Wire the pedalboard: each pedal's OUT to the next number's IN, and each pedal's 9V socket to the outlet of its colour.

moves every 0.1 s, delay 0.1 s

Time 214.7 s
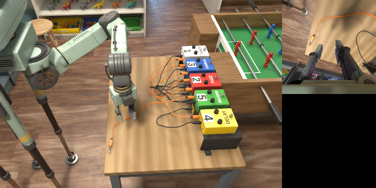C547 R478681387502600495596499527037e470636479

R465529482500529501500
R479540489500526501500
R491541495499519501500e507527497
R497534499499509501500e502519503
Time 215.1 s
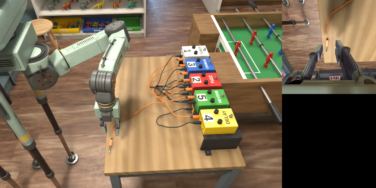C547 R470696383500600495600500495037e475646475

R499520500
R500508500500500500500
hold
hold
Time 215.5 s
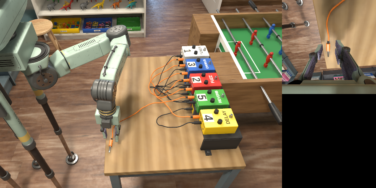C547 R470701383500600495600500493037e475649476

R500500500
R499506500500500500487
R498517499
R498521498
R499515499
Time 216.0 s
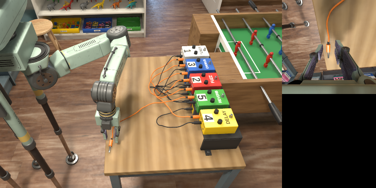C547 R469707382500600495600500493024e475652476

R499507500
hold
R500501500
R500500500500500500477
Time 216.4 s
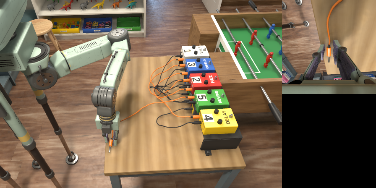C547 R469708382500600495600500493024e476653476

hold
hold
hold
hold
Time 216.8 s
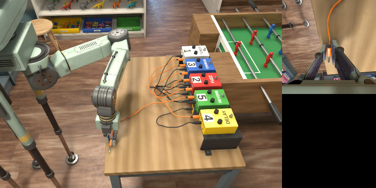C547 R469708382500600495600500493013e476653476

hold
hold
hold
R500482500500498500500
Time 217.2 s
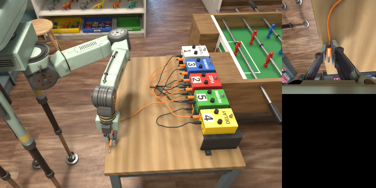C547 R469708382500600495600500493013e476653476

R500463500500494500500e498479498
R502453500500484500500e496470498
R505451500500474500500e494466497
R517456499500469500500e493467497
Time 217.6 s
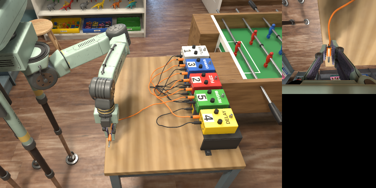C547 R469693382501600494599500510013e474642475

R530464499500469500500e494473496
R542476498500469501500e496479495
R548488498500469500500
R550494498500469499500
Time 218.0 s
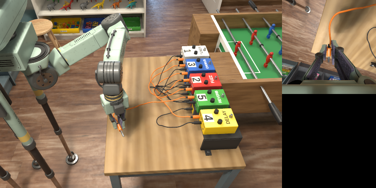C547 R486679382502600496581501559013e472632473

R551495498500469499500
R551495498500469499500e503490486
R551495498500469499500e504490482
R551495498500469499500e506492479
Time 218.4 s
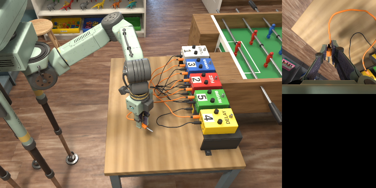C547 R505677381504600497551501586013e474629466

R552496498500469499500e507495477
R551496498500469499500e508497474
R551498498501471499500e509500470
R549506498501481499500e510506471
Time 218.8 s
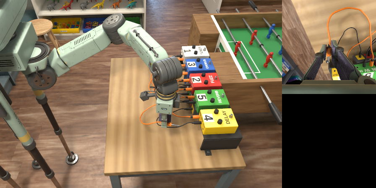C547 R527674380504600499507501600013e478628454

R543516498500492498500e510511476
R529523499
R513524500
R504516500
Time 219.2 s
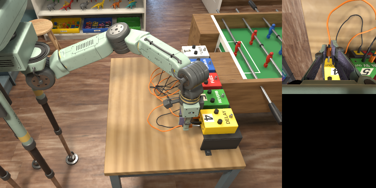C547 R543681380505600500495500600013e481633448

R501505500500500500500
hold
hold
hold
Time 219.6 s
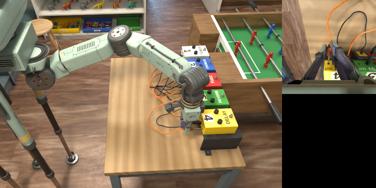C547 R543684380505600500495500600013e481634448

hold
R503501500
R507502501
R510501501
R510500501
R513500501
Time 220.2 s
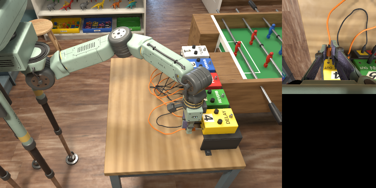C547 R546684380505600500495500600013e482635445

R515500501
R515500501501500499500
R516501501501500497500
R516501501500500495500
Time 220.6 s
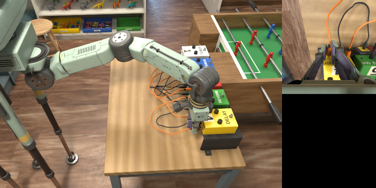C547 R551684380504600501495499600013e483636440

R515501502499500495500
hold
R509500502
hold
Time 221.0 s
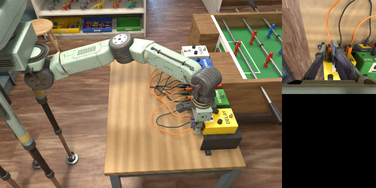C547 R553684380506600500495500600013e483637440

hold
R504500501500500498500
R500500500500500500500e499495500
R499499500
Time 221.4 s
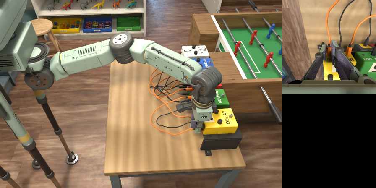C547 R553684380506600500495500600013e483636440

hold
hold
R499500500500500500510
R499500500500500500506
hold
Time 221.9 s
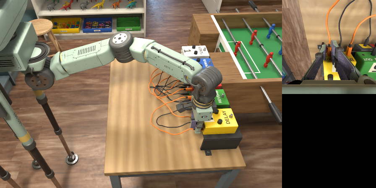C547 R553684380506600500495500600018e483635440

hold
R497491501
R492475504
R487463514500500499540
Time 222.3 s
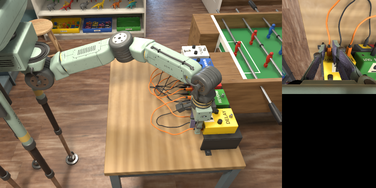C547 R551679381506600500495500600019e482633441

R483462528500500497540
R481465540501500494540e480475548
R481469547501500492540e476480554
R481472548500500491540e476492554
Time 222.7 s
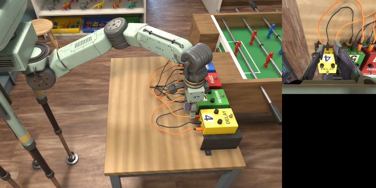C547 R543664396515599501495500600039e474624460

R482474548500500491540e473494552
R483474548501500491540e473497547
R484476543501500492540e477504540
R486480536500500494540
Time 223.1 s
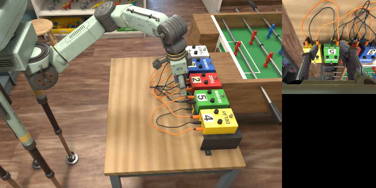C547 R537654414527596501495500600070e463623481

R490485528500500498540
R494491518501500500537
R498497507
hold
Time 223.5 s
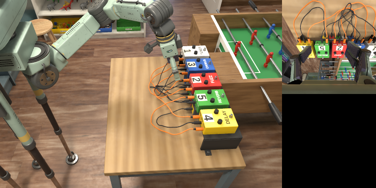C547 R533648424531595502495500600105e458623487

hold
R500500500
hold
hold
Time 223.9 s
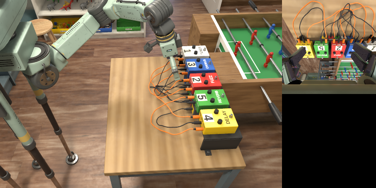C547 R533648424531595502495500600120e458623486

hold
hold
hold
hold
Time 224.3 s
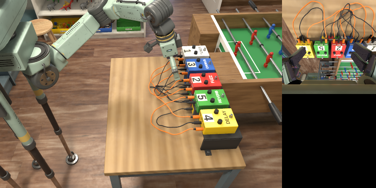C547 R533648424531595502495500600120e458623486

hold
hold
hold
hold
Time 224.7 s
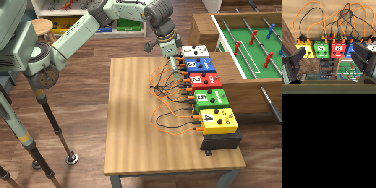C547 R533648424531595502495500600120e458623486

done
